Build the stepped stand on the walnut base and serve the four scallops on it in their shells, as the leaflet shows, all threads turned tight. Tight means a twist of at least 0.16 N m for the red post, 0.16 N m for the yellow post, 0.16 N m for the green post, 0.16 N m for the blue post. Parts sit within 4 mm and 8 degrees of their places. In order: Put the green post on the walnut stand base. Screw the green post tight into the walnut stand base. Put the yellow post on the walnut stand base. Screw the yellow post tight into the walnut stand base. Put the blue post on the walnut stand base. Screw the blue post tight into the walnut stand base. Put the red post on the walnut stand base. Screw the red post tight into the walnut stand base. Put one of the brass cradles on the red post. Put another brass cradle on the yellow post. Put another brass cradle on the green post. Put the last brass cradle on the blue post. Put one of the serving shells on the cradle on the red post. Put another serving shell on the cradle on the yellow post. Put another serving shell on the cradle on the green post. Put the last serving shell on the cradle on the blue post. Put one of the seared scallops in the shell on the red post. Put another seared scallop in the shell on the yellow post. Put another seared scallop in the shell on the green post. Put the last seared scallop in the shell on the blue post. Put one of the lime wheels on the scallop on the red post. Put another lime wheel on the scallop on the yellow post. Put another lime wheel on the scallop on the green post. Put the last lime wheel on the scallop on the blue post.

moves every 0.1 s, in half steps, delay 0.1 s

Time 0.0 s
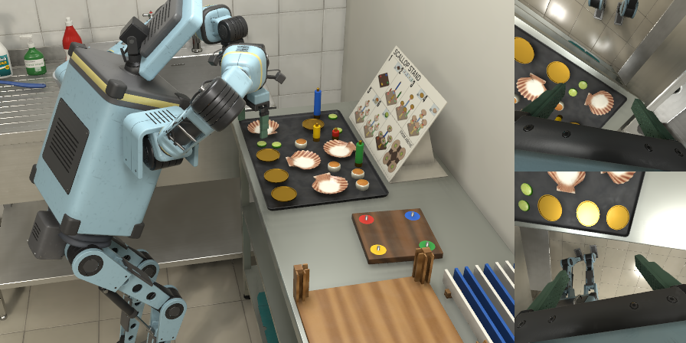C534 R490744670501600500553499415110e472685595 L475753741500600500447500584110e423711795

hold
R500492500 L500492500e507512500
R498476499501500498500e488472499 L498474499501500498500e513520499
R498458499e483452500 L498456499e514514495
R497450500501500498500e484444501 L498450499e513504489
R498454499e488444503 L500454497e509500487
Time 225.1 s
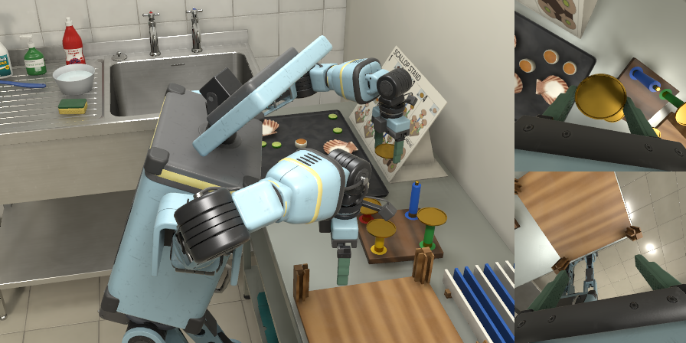C534 R535731510500600499498499400110e476668461 L585758653500600500545500411075e527721701

L537500408
L527522433e532500449
L514536463
L505526486
L501510498498502499500
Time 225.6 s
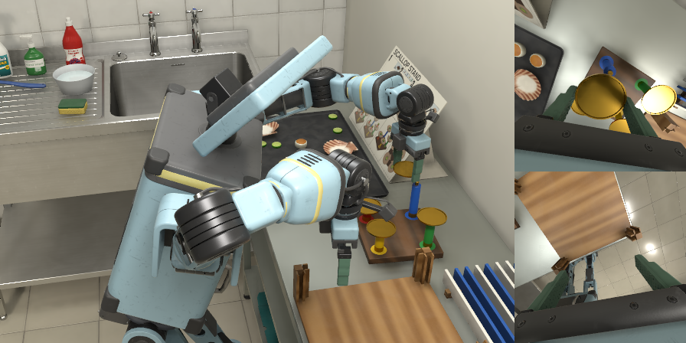C534 R535731510500600499498499400110e476668461 L593760633500600500542500409075e539721685

hold
L500500500500500500500
hold
L503500502
L508500503
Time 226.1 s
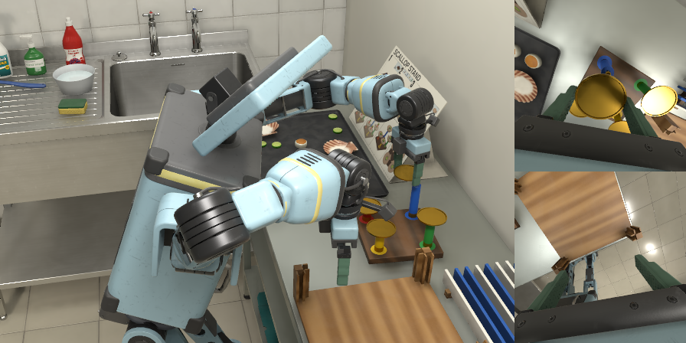C534 R535731510500600499498499400110e476668461 L593761633500600500541500409075e539721685

L510502503
L510502503
L510500503
L510500503
L510500503
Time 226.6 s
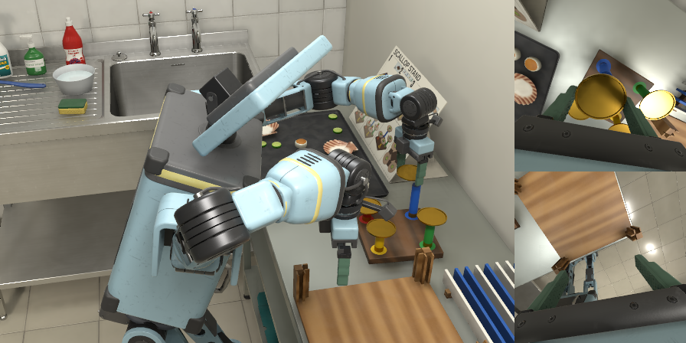C534 R535731510500600499498499400110e476668461 L596762633500600500541500409075e540721683

L510500503
L509500504
L509500504
L509502501
L509502501
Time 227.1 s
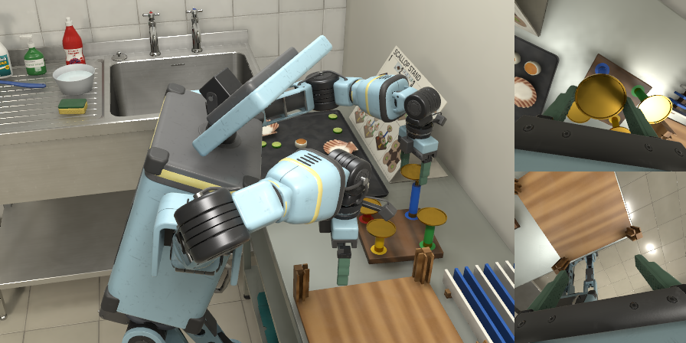C534 R535731510500600499498499400110e476668461 L598762634500600500541500409075e540721682

L510502503
L510500503
L506504502
L504506501
L502508501
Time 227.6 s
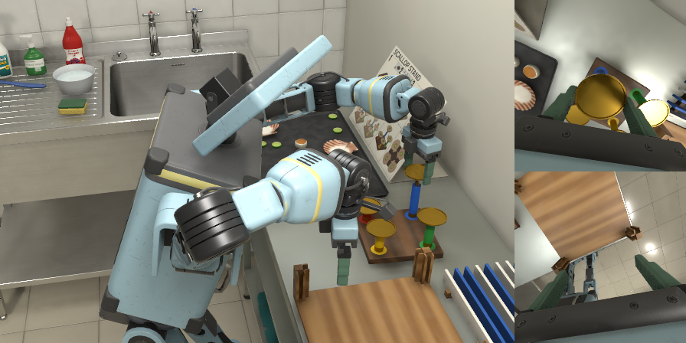C534 R535731510500600499498499400110e476668461 L601763635500600500542500409075e541722681

L502508501
L500510500
L500510500
L500510500
L500510500
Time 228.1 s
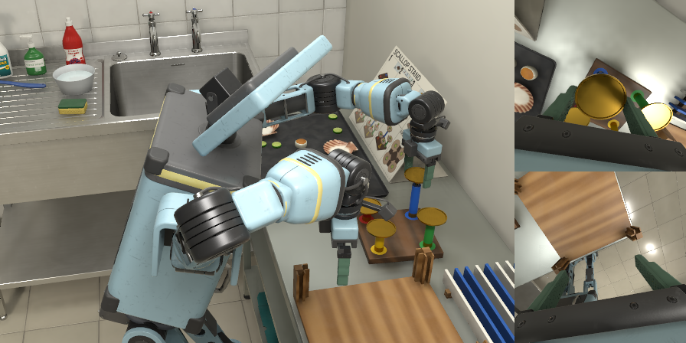C534 R535731510500600499498499400110e476668461 L601765635500600500541500409075e541723681

L500514500
L500518500
L500516500502500501504
hold
hold
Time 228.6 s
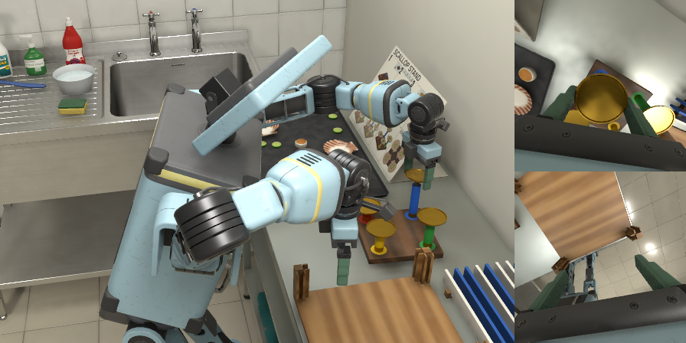C534 R535732510500600499498499400110e476668461 L601767635500600500542500409075e541724681

hold
hold
hold
L500500500
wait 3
L500500500500500500511
hold
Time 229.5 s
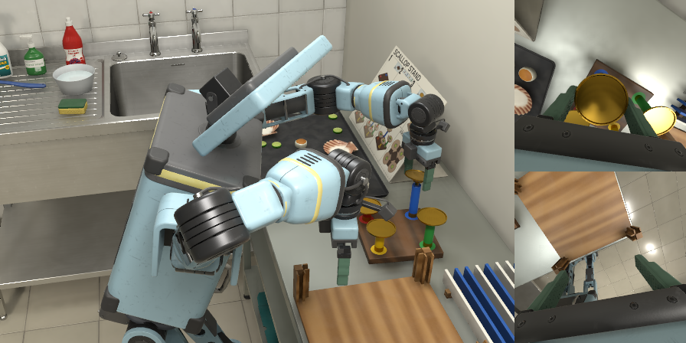C534 R535731510500600499498499400110e476668461 L601767635500600500542500409075e541724681

hold
hold
hold
hold
hold
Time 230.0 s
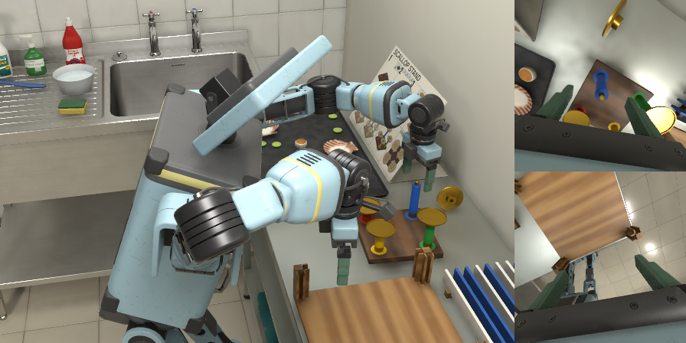C534 R535731510500600499498499400110e476668461 L601767635500600500542500409086e541724681

hold
hold
hold
hold
hold
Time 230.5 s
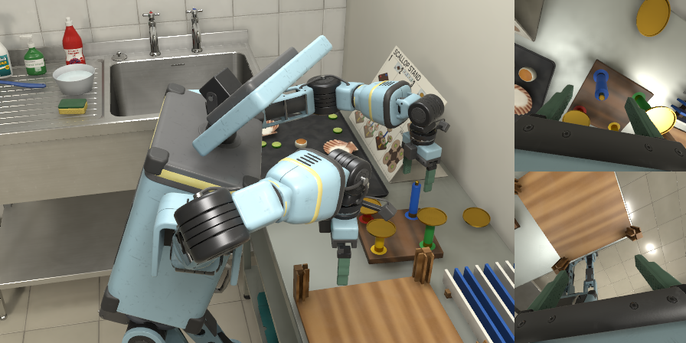C534 R535731510500600499498499400110e476668461 L601767635500600500542500409086e541724681

hold
hold
hold
hold
hold
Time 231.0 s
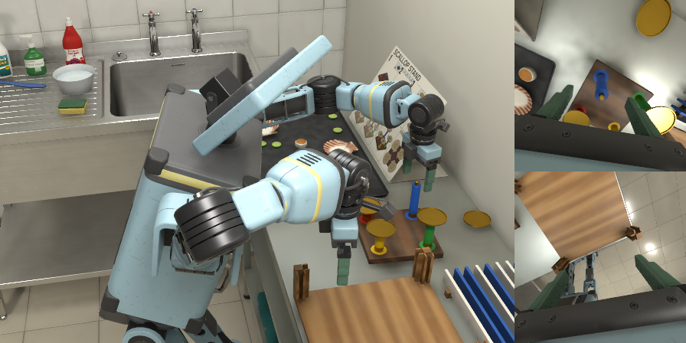C534 R535731510500600499498499400110e476668461 L601767635500600500542500409086e541724681

hold
hold
L502478497499496502503
L508460493497486500500
L513466489497466500500
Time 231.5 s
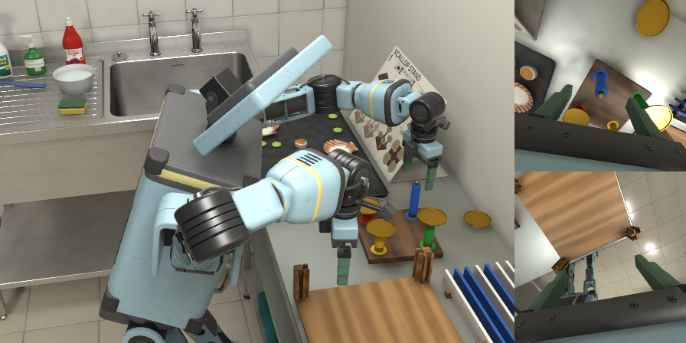C534 R535731510500600499498499400110e476668461 L602764635500600500544500410089e541723680

L517484487498446503500
L517494487496438505500
L515498489496436505500
L514502491495436504500e506496485
L514500491495436504500
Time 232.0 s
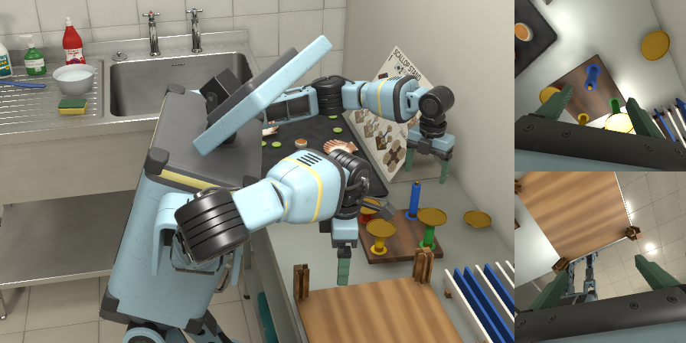C534 R535731510500600499498499400110e476668461 L606761632497600496583500444089e544721674

L515498489493436502500
L515502489494436501500
L516502492494436501500
L515500489493436500500
L515500489493436500500e500498500
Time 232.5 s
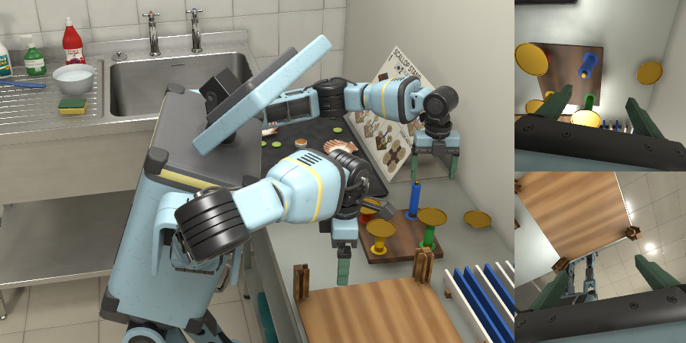C534 R535732510500600499498499400110e476667461 L610761629500599490600500501089e545722672

L517500490494436498500e503496500
L517498490494436498500e500498500
L516500492494436498500
L516498492495436496500
L518502493495436496500
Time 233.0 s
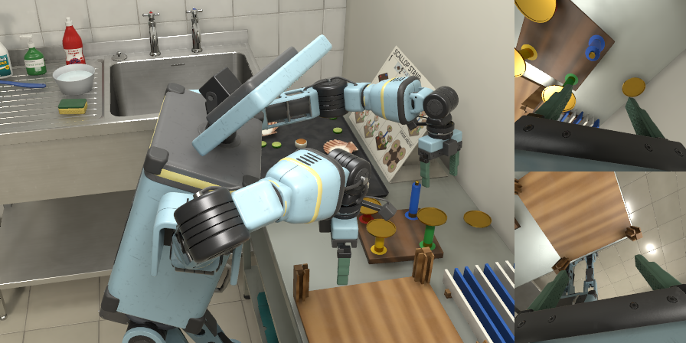C534 R535731510501600499498499400110e476667461 L614761626509599487581500558089e545722672

L518500493495438496500
L518500493496436495500
L516500492496436495500e503492492
L516500495496436495500
L518498496499436494500
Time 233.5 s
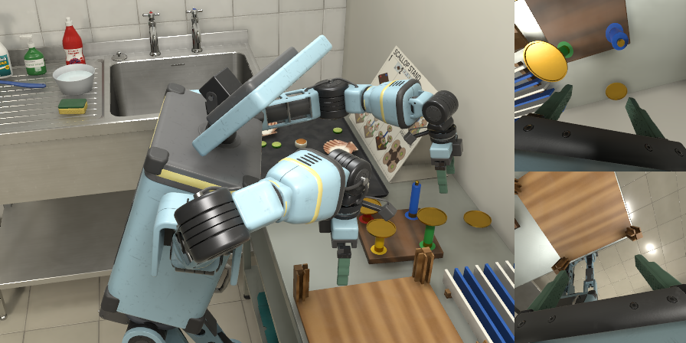C534 R535732510500600499498499400110e476668461 L619761624520598493534500594089e545722670

L519498494499436494500
L523500489499444494500
L524502488501452496500
L516500492501472498500
hold
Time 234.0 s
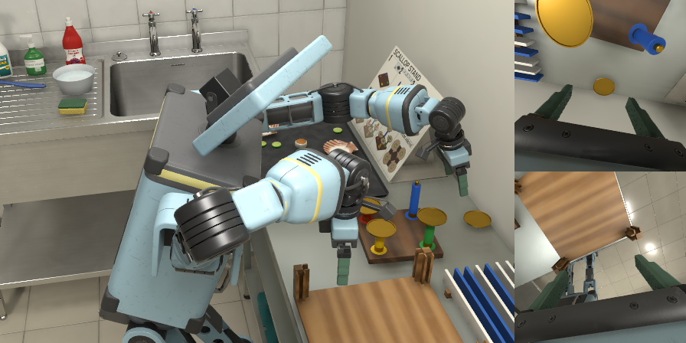C534 R535731510500600499498499400110e476668461 L625761622525597505483500598089e547720662

hold
hold
B503502500
B511509500
B521517500
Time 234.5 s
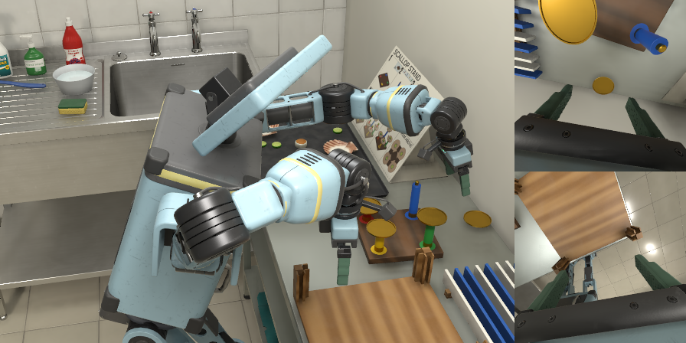C534 R535731510501600499498499400110e477668461 L625760622525597505482499598089e548720660

L508506506 B527522500
B526522500
B520516500
B509507500
hold
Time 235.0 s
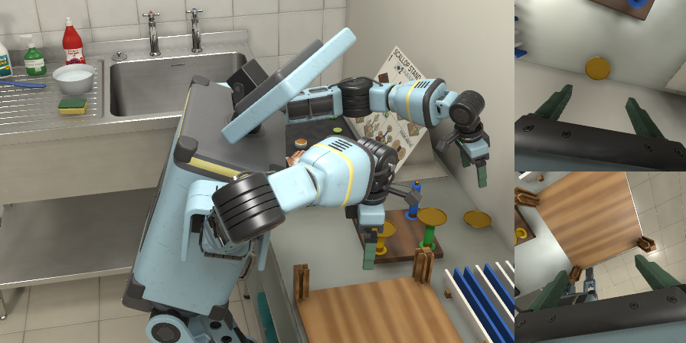C534 R549732521500600499498499400110e489668471 L639762633525597505482500598089e561720670

hold
hold
hold
hold
hold
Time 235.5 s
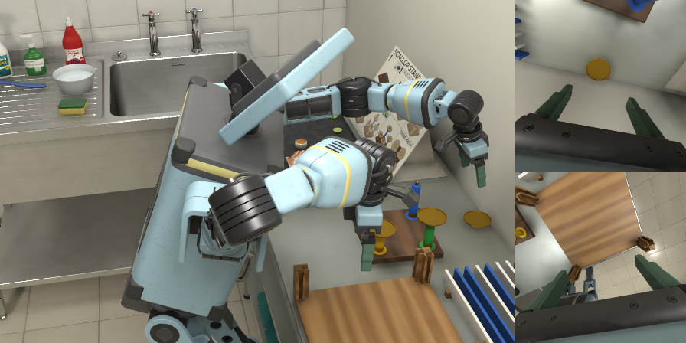C534 R548732520500600499498499400110e489668471 L638761632525597505482500598089e561720670

hold
hold
hold
L509524501
L517550500500500497500
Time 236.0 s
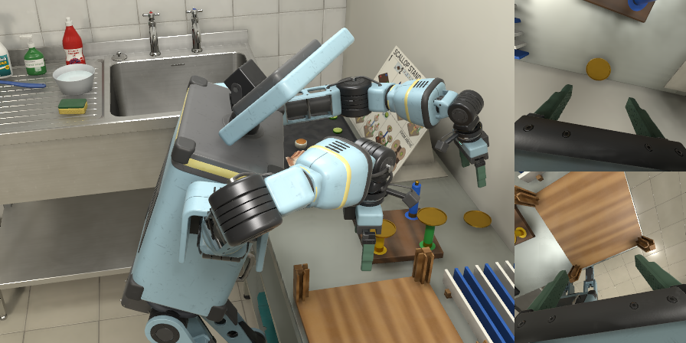C534 R548731520500600499498499400110e489668471 L638761632525597505482500598089e561720670

L524572498501500496500
L530584500500500493500
L527590500500500493500
L522586501
L514570501
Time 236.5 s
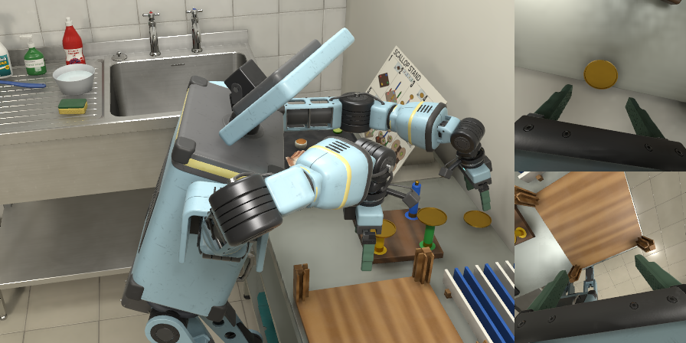C534 R548731520500600499498499400110e489668471 L645782632529595505481500598089e561730666

L506550499500500497500
L502528501
hold
hold
hold
hold
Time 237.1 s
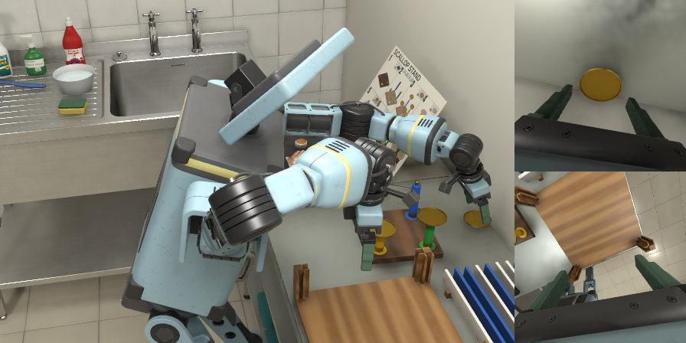C534 R548731520500600499498499400110e489668471 L646792632531595505481500598089e561737664

L500504500502500501500
L501510498
L501512498
L503512500
L503510500
L501510498
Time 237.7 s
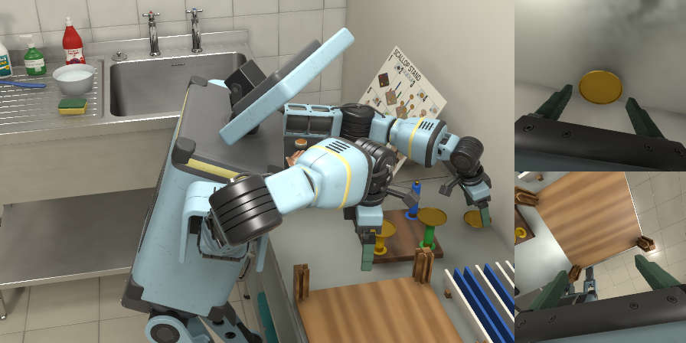C534 R548731520500600499498499400110e489668471 L646794632530595506481500598089e561738663

L500510500e501498498
L502512501
L502510501
L500512500
L500510500
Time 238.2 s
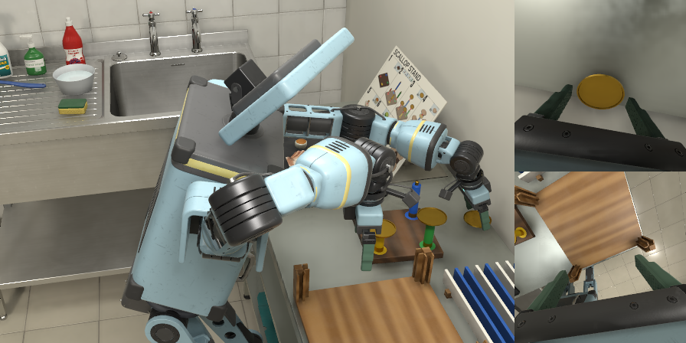C534 R548731520500600499498499400110e489668471 L647797632530595506481500598089e561738662

L500510500
L500508500
hold
hold
L500500500500500500492
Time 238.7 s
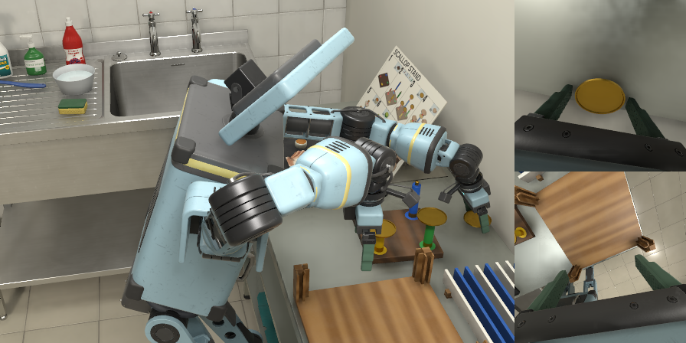C534 R548731520500600499498499400110e489668471 L647799632530595506481500598089e561739661

hold
L500500500500500500492
L500500497500500500492
L501500498500500500491
L500500500
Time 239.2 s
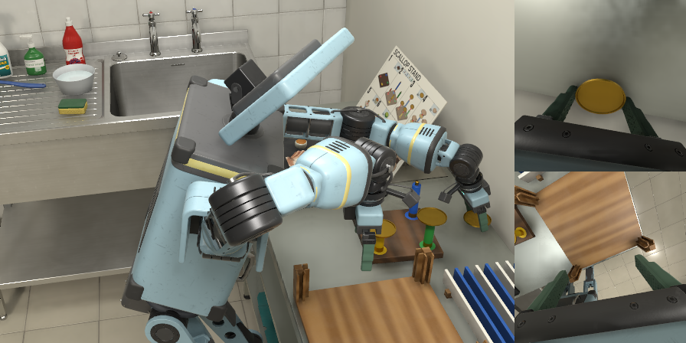C534 R548731520500600499498499400110e489668471 L647799632530595506481500598075e561739661

hold
hold
L491474499
L485444497
L484416498
